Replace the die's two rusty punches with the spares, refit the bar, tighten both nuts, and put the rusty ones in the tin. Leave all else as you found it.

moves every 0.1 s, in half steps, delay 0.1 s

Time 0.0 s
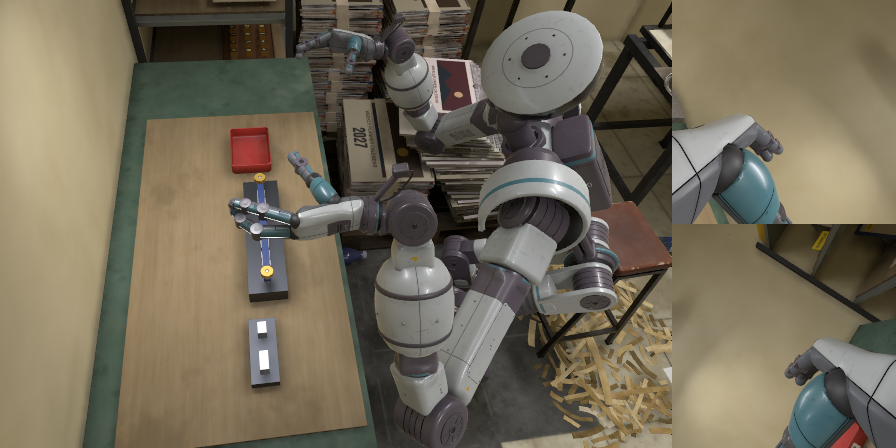C553 R506715548453495412412496547119t521486652i530630654m506630655e606822598 L484673402421497561562495579119t521513652i530370654m506370654e566773337

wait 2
R500502500 L500502500
Re508498497 Le503502503
Re513494495 Le504502506
Re516492494 L500500500e506502507
Re518492493 Le508504508
Re522492490 Le509504510
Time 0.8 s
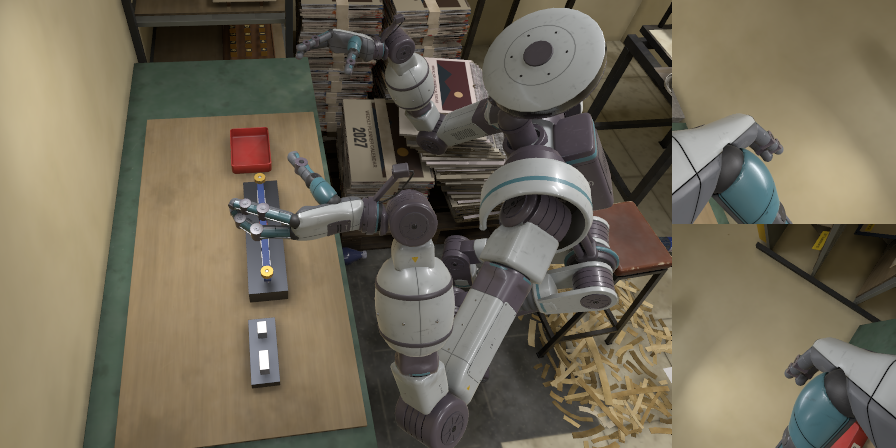C553 R506715548453495412412496547119t521486652i530630654m506630655e608821598 L484673402421497561562495579119t521513652i530370654m506370654e567773338

Re524490489 Le511504511
Re526488489 Le512504512
Re529486488 Le514504513
Re530484486 L500502500e515504515
Re532482485 Le517506516
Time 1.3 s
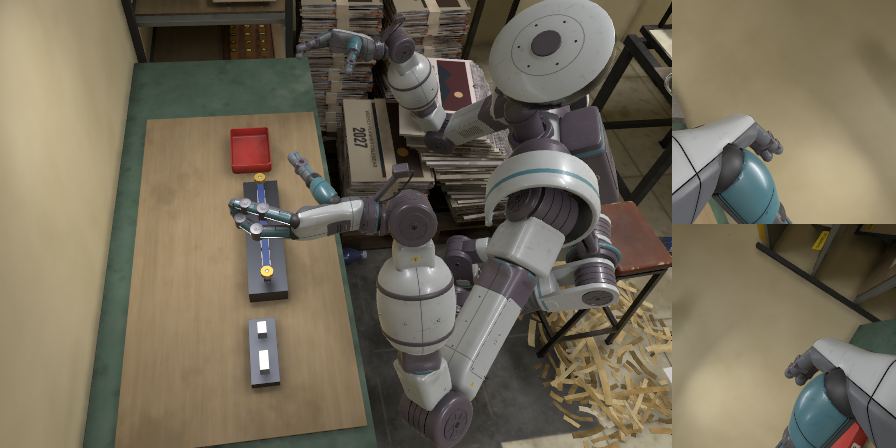C553 R506715548453495412412496547119t521486652i530630654m506630655e615818595 L484673403421497562562495579119t521513652i530370654m506370654e570774341

Re534480486 Le521504517
R500502500e536478487 Le523504518
Re536476487 L500502500e523502518
Re536476487 Le525502519
Re534474486 Le525500519
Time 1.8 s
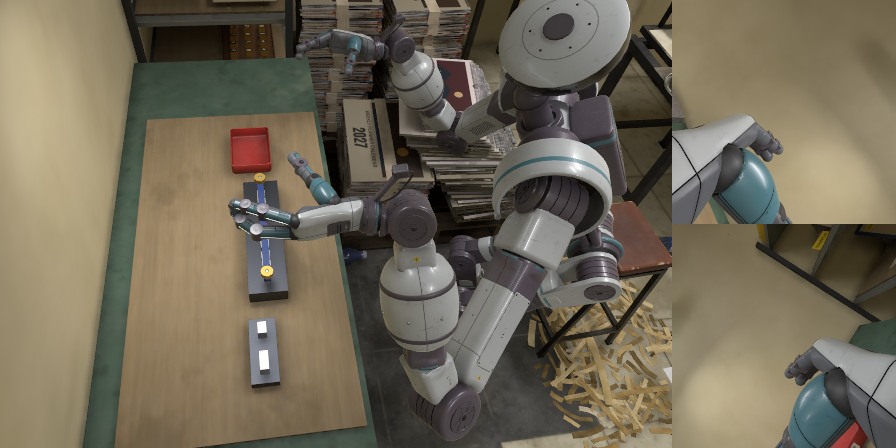C553 R506715548453495412412496547119t521486652i530630654m506630655e623813591 L484673402421497561562495579119t521513652i530370654m506370654e575775345

Re534472486 Le526500520
R497502501e534472486 Le528500521
Re533470488 L500502500e529500523
Re535468489 Le529498523
Re535468489 L500502500e532496522
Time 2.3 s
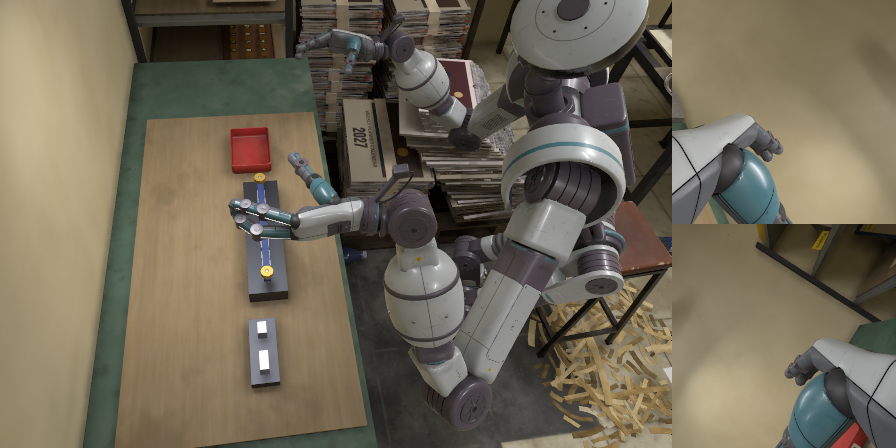C553 R506716548453495412412496547119t521486652i530630654m506630655e632805588 L484673402421497561562495579119t521513652i530370654m506370654e582775351

Re533466488 Le534494523
Re533464488 Le534494523
Re533462490 L500502500e536492524
Re533462490 Le537490524
Re532460492 Le537490524
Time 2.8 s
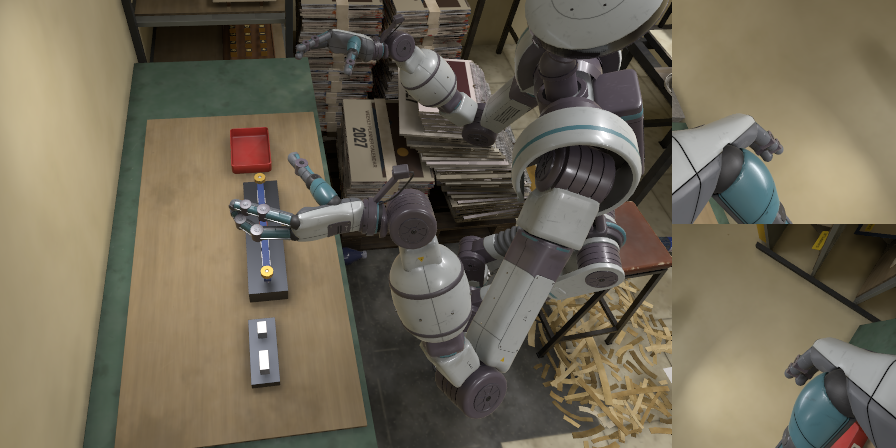C553 R506716548453495412412496547119t521486652i530630654m506630655e641796585 L484673402421497561562495579119t521513652i530370654m506370654e591774357

Re532458492 Le537488526
Re532458492 Le539486525
Re529456493 Le541484526
R500500500e529454493 L502500501e541482526
Re527454492 Le541480526
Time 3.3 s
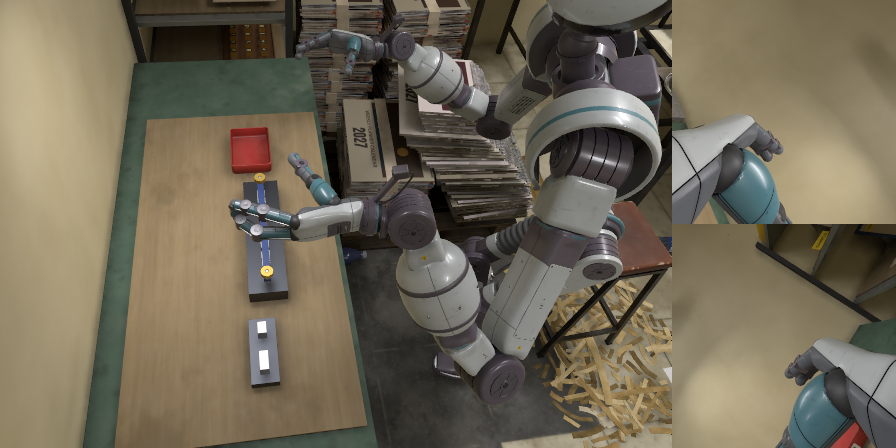C553 R506716548453495412412496547119t521486652i530630654m506630655e649786583 L483673402421497561561495579119t521513652i530370654m506370654e601771363

R500500500e526454494 Le542478524
Re522460494 Le535480521
R499498502e517466496 L500500500e527482518
Re512474497 Le522486514
Re510476498 Le517486511
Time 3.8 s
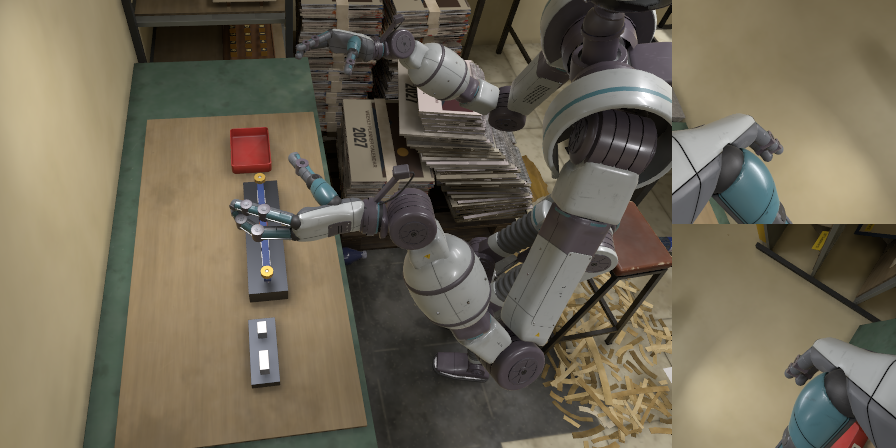C553 R506716548453495412412496547119t521486652i530630654m506630655e655775581 L484673402421497561561495579119t521513652i530370654m506370654e611766369

R498498499e508480497 L502498501e513488510
Re505484498 Le510490508
R500494500
L500498500
R500498500
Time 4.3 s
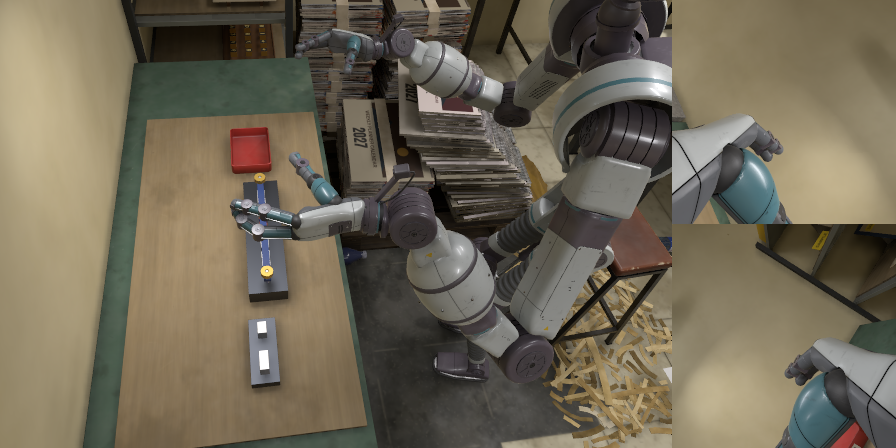C553 R506715548453495412412496547119t521486652i530630654m506630655e657770581 L484673403421497561561495579119t521513652i530370654m506370654e615763372

hold
hold
hold
B500500503
B500500514
B500500531
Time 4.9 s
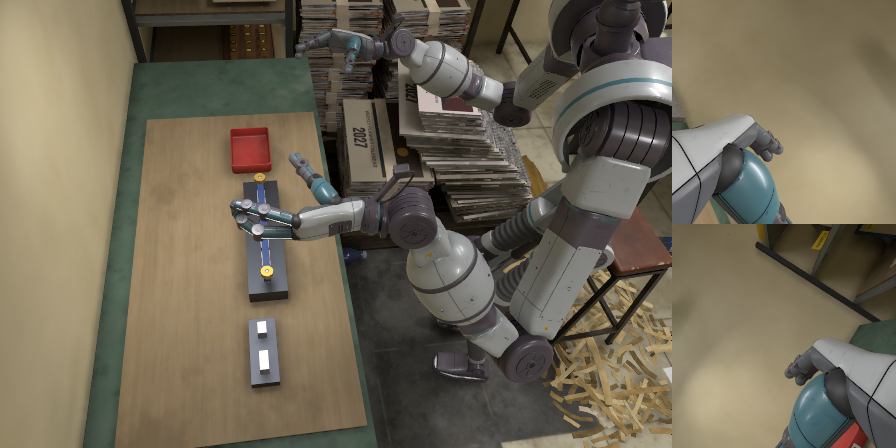C553 R506715548453495412412497547119t521486652i530630654m506630655e657770581 L484673402421497561561495579119t521513652i530370654m506370654e615763372

B500500548
B500500561
B500500568
B500500570
B500500568
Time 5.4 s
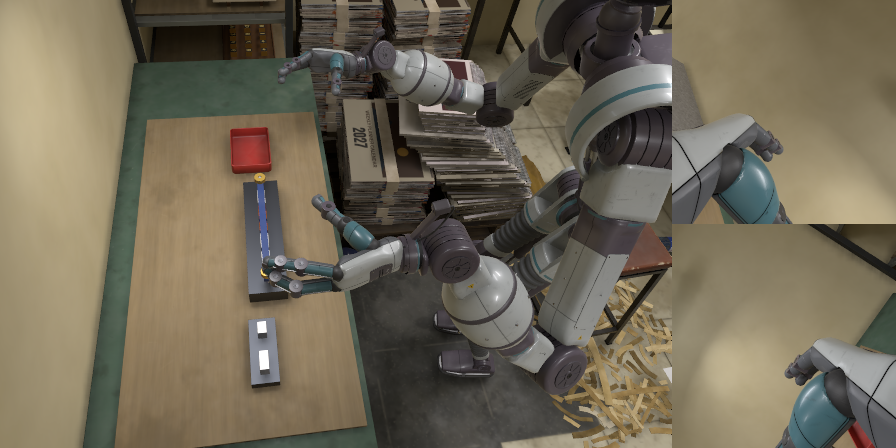C553 R496715520470495405405496531119t521486652i530630654m506630655e639770579 L500673373412497547547495588119t521513652i530370654m506370654e634763365

B500500560
B500500548
B500500532
B500500515
hold
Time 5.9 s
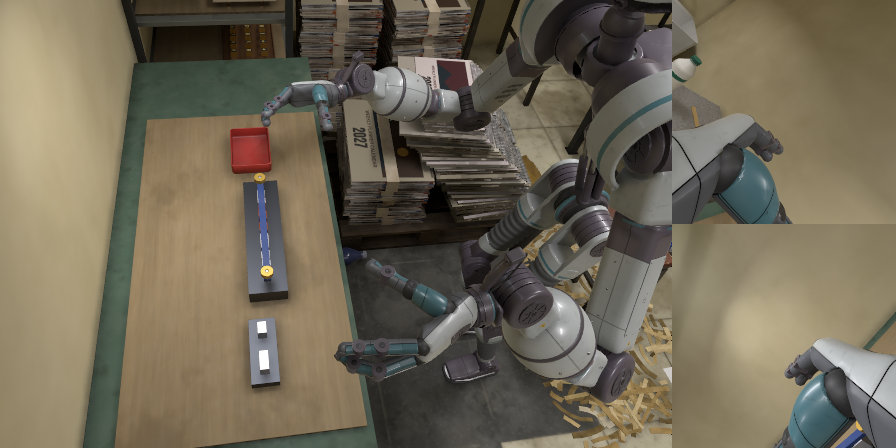C553 R491715486489495401401496511119t521486652i530630654m506630655e620770572 L524673343404497528529495596119t521513652i530370654m506370654e657763362

hold
hold
hold
hold
R500500500 L500500500 E493501
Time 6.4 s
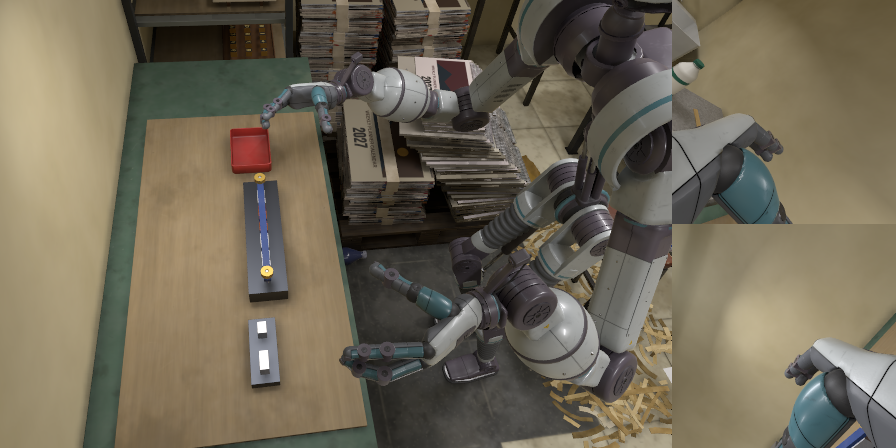C553 R491715486489495401401497511119t521486652i530630654m506630655e620770572 L524673343404497528528495596119t521513652i530370654m506370654e657763362

E471505
E439511
E408516
E392519
E395519
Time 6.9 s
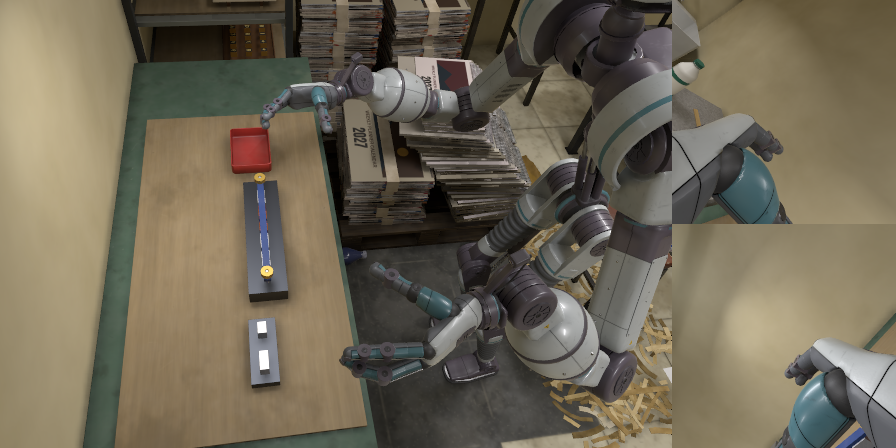C553 R491715486489495401401496511119t521486652i530630654m506630655e620770572 L524673343404497528528495596119t521513652i530370654m506370654e657763362

E420514
hold
hold
hold
hold
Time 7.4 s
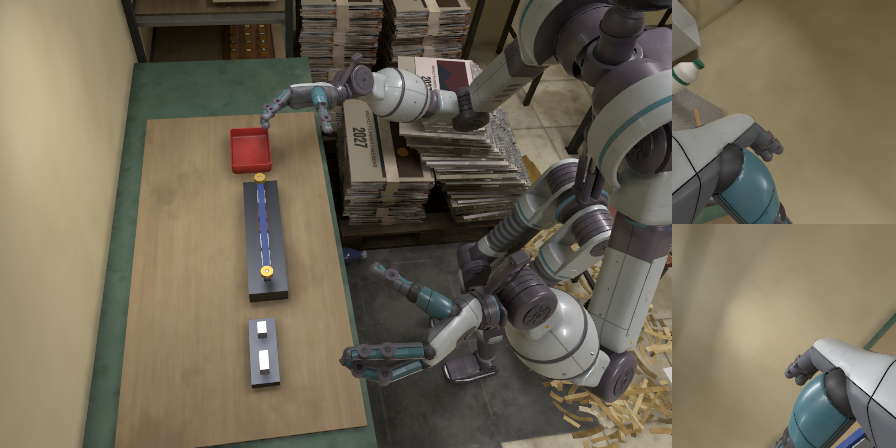C553 R491715486489495401401496511119t521486652i530630654m506630655e620770572 L524673343404497528528495596119t521513652i530370654m506370654e657763362

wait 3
Lm500501500
Li498500500m500515501
Li495500500m500553484
Li493500499m502570455
Li494500499m503555446
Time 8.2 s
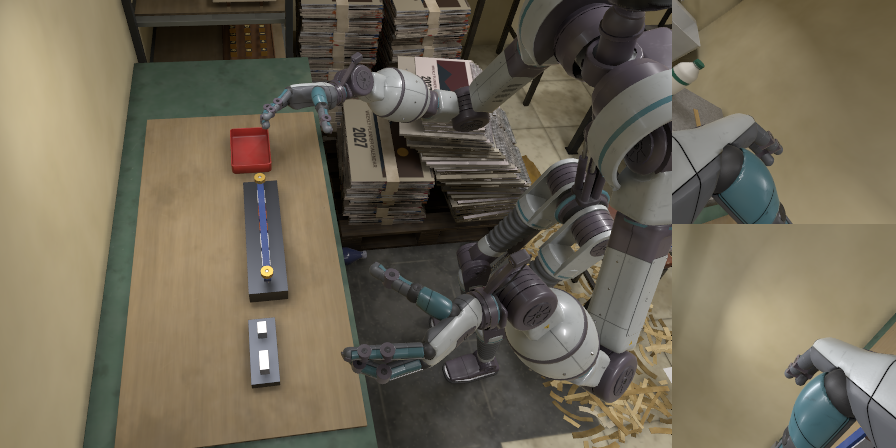C553 R491715486489495401401496511119t521486652i530630654m506630655e620770572 L524673343404497528528495596113t521514652i528371654m506391654e657763362

Lm502524459
hold
Lm500502492
Lm500500494
hold
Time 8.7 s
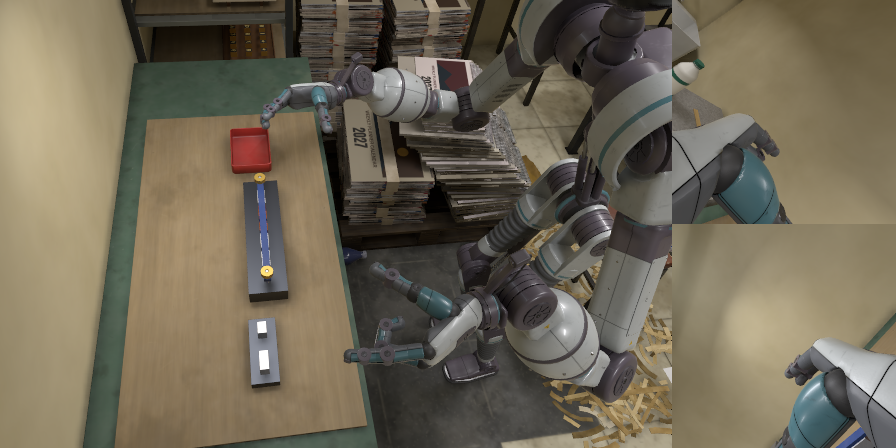C553 R491715486489495401401496511119t521486652i530630654m506630655e620770572 L524673343404497528528495596085t521514652i522371653m508446597e657763362

hold
Ri498500500m500488500
Ri495500500m500458491
Ri493500499m501433464
Ri494500499m503440445
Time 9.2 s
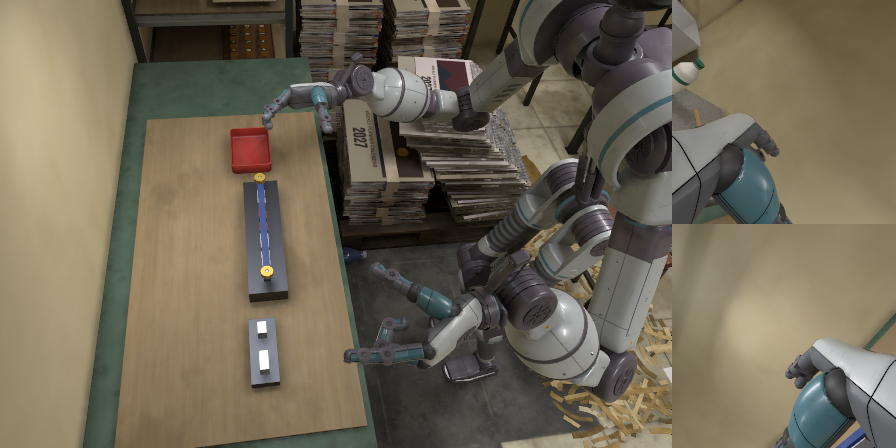C553 R491715486489495401401496511115t521486652i528629654m506614654e620770572 L524673343404497528528495596085t521514652i522371653m508445593e657763362

Rm501467454
Rm500491477
Rm501497491
Rm501500494
Rm501500495
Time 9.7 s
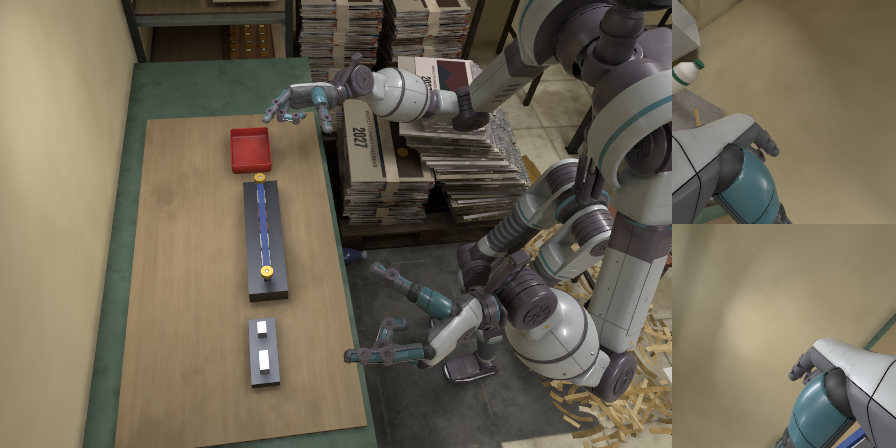C553 R491715486489495401401496511085t521486652i522629653m508555598e620770572 L524673343404497528528495596085t521514652i522371653m508445593e657763362

hold
hold
Ri500498501 Li500502501
R496502499507502497500t500504501i499489502 L495506507494506499500t500496501i499511502
R493506497516504493500t500507502i499486502 L487512516486512497500t500493502i499514502
R491508496526506491500t500510501i500485501 L481520525478518496500t500490501i500515501
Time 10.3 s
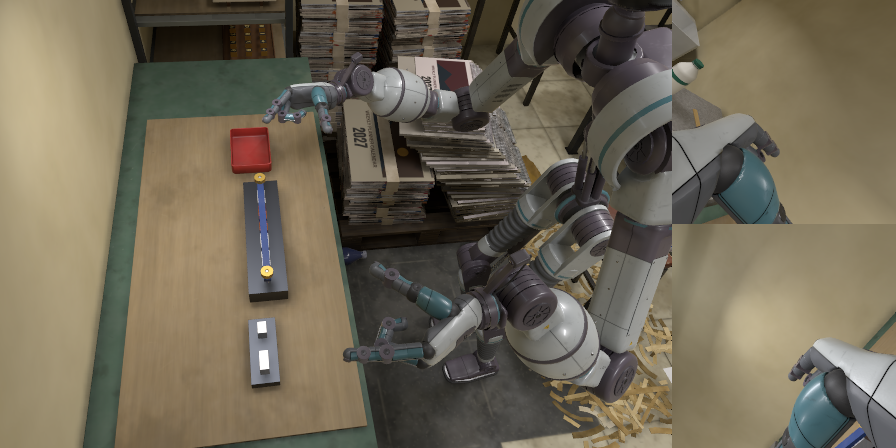C553 R491716486489497401401497511083t521487652i522626654m509555593e619770572 L524673343404497529529496596083t521513652i522374654m508445593e658763362

R487510495533508488500t500511501i500489500 L476524530473524493500t500489501i500511500
R485510495537508489500t500511500i500489500 L473526534471526492500t500489500i500511500
R483510493537508487500t500510500i500489495 L474524532471526494500t500490500i500511495
R483512493537510487500t500509500i501489489 L473528536471528494500t499491500i501511489
R483512495537510487500t500509499i503490484 L473526536471528492500t500491499i503510484
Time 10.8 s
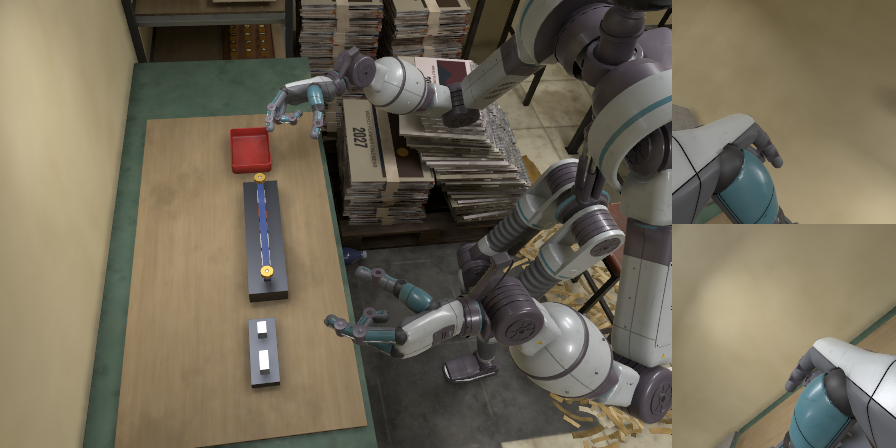C553 R487720485484525405402503518055t522503654i521604654m509555593e610768573 L518680352412511546547516587056t522497654i521396654m508445593e668752347

R483512495537508487500t500509495i503491485 L473526536471528492500t500491494i503509485
R483512493537508487500t501510489i502491491 L473524536471528492500t501491489i502509491
R483514493537508487500t502510484i501497496 L471524537469526494500t502491485i501503497e504380413
R483512493537510487500t502509484i501497499 L471524537469526494500t502490485i500503500e493372417
R481512492537510487500t501509490i500498500 L471524537471526492500t501490490i500502500e482364423
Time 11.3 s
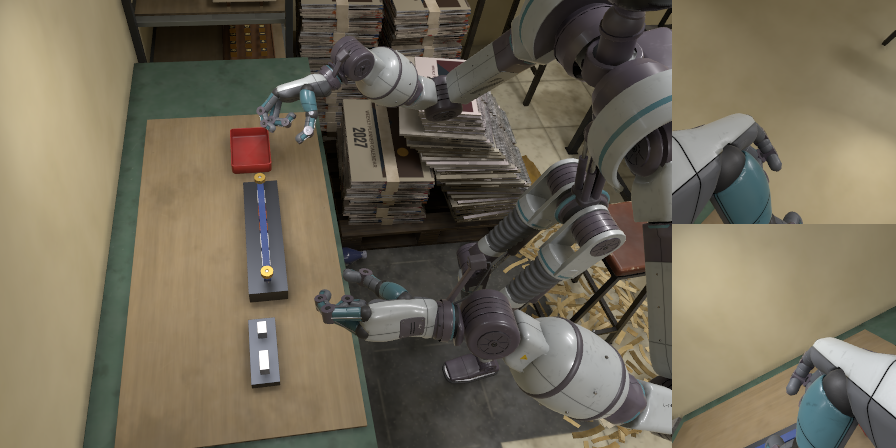C553 R483724484481556419404507527032t523519644i525589635m509555593e595762573 L511687362426530560567533566033t523482644i525411635m508445593e672727326

R481514490535508486500t499502501i500497500 L473524538471528493500t500497500i501504499e470360431
R483512491533506488500t500509501i501489497m500500497 L473520534473526493500t500491501i502512496m501500497e464372444
R485514491533506488500t500499498i500499500m500499500 L474522528475522493500t500502498i500501500m501500500e460404462
R485512491533508488500t501501496i500502501m500500501 L476520528475522493500t500500496i499497501m500500501e455442479
R483512491533508488500 L476520532472522495500t501502497e450476493
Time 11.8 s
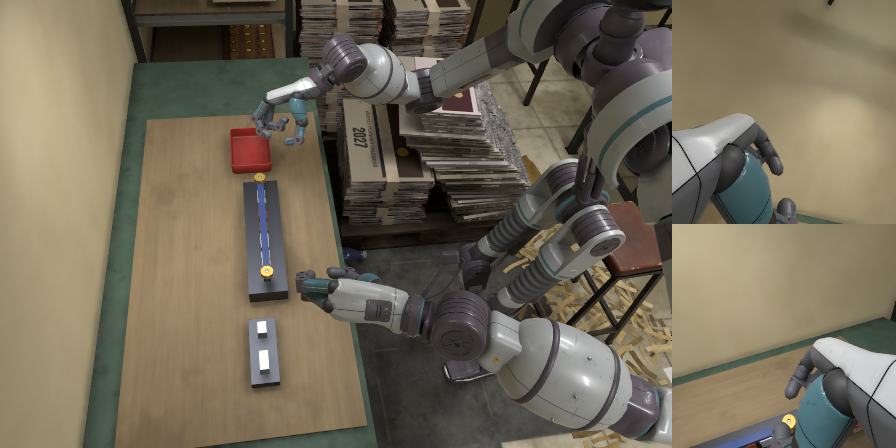C553 R478729483483579441407508537018t524529636i526581633m509554591e578753570 L504694372443550565582542540018t524471636i526420633m509445591e664697311

R483516491533508488500t500502499 L473520536472524495500t501499499e443498501
R481524490535508488500t501508498i501492497m500500498 L470524539471526492500t501496499i501504498m500500499
R481534490535508486500t500502500i500501500m500500499 L470524541471526492500t501488497i502513495m500500496
R482546488535508486500 L470522543471526492500t500499500i500499500m501500500
R484558489535508486500i499505501m500500501 L470522543469526494500m500500501
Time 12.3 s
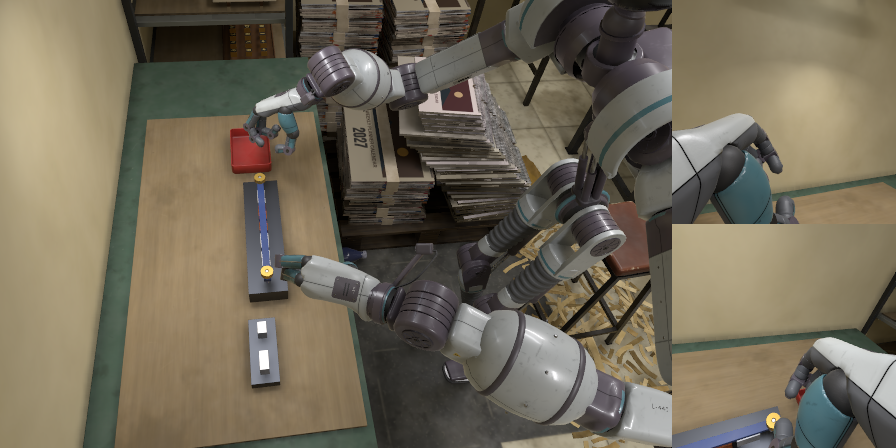C553 R474736482491596472412505547016t525532632i526583634m509554592e562743560 L497701383462571560590543506012t525466631i527421632m508445591e645699312

R486566489535508486500 L470524543469526494500t499505502
R487562492532508490500 L472526542471526492500
R489548494524506492500 L474528540471526492500
R494530497515504495500 L475530538471526494500
R498512500 L477532536471526494500
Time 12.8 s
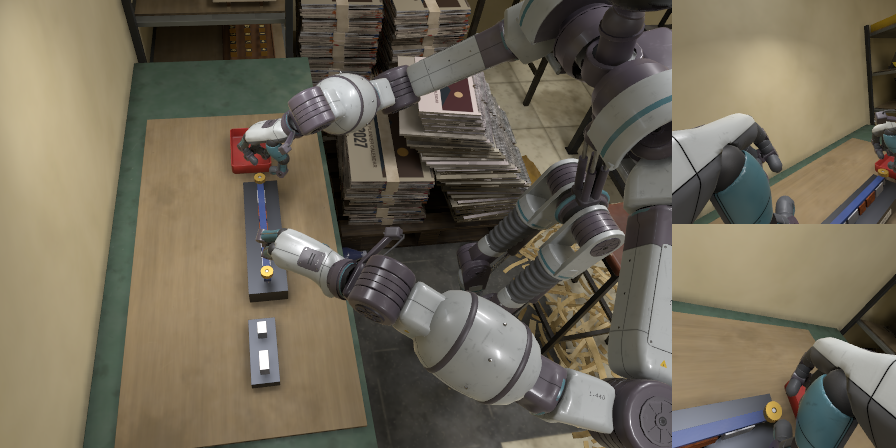C553 R471751481499600497415501553020t524530633i525587635m509554593e557741553 L491708392478585547590536477020t524470633i525413635m508445592e628704318

L477540536471524492500
L477554538473522493500
L477570536474522495500
L480582533474522495500
L482586529474520495500e456512530
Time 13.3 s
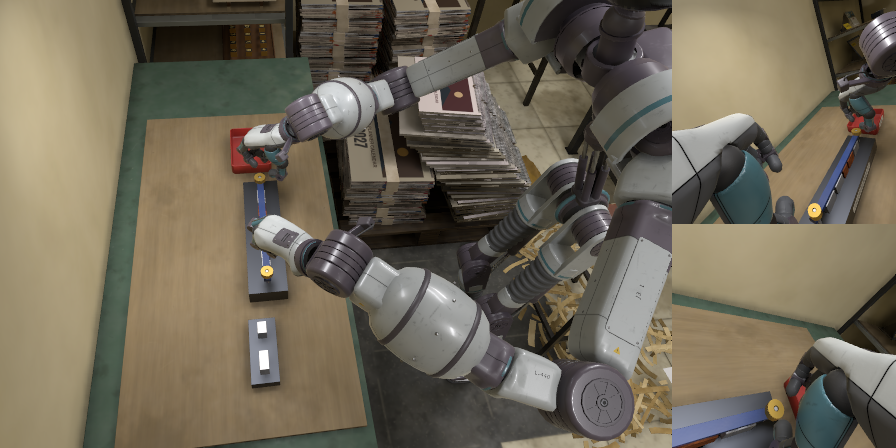C553 R471752481500600500416500554020t524530633i525587635m509554593e557741552 L485723401491596526583521448020t524470633i525413635m508445592e609708328

L485590528476520496500e458512531
L485588526476520496500
L487588526476520496500
L487574524480518496500
L491554517484512497500
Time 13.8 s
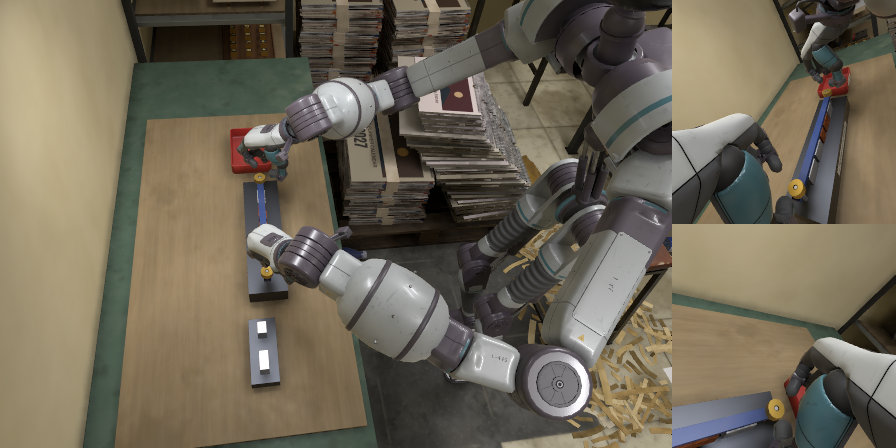C553 R471752481500600500416500554020t524530633i525587635m509554593e557741552 L482745407498600507573506432020t524470633i525413635m508445592e600711334

L494530509490506498500
hold
L500502500
hold
hold
